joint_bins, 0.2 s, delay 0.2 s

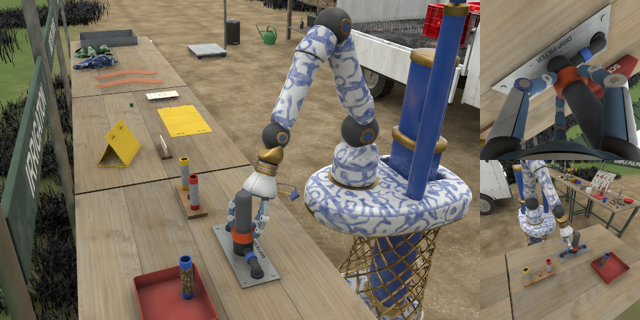R joints 5 17 24 132 13 7 -30, 468 164 65, 37 27 -89, 73 51 46, 47, tips 0 -14 147, 34 20 147, -35 21 147. Torso joints 466. Base. Camera 765 1032 743, -26 -85 -46, -95 30 0

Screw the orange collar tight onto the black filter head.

56 131 65 127 80 129 222 57 128 125 129 128 128 128 126 127 129 128 128 128 128
